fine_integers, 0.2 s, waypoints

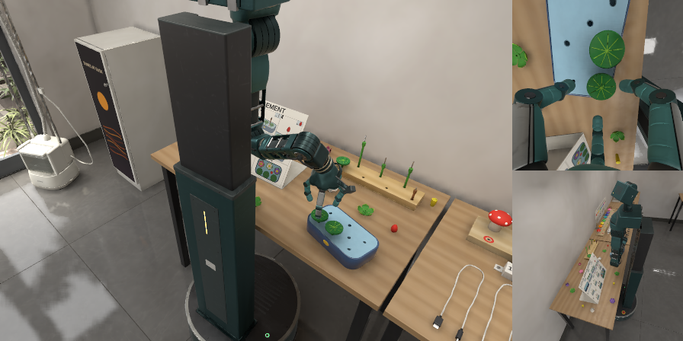R 81 -266 118, 0 -2 -100, -74 68 -2, 76, tips 0 -47 152, 40 23 152, -40 23 152. Base. Camera -672 -555 845, 64 47 -61, 60 -80 1
8141,-26551,11770,12606,-28676,363,7629,0,-4736,15187,3987,2302,15195,-3978,2297,15185,0,0,0

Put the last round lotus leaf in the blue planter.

15596,-24749,12933,14313,-27897,60,7921,0,-4844,15188,4123,2403,15193,-4178,2397,15285,0,1,-3
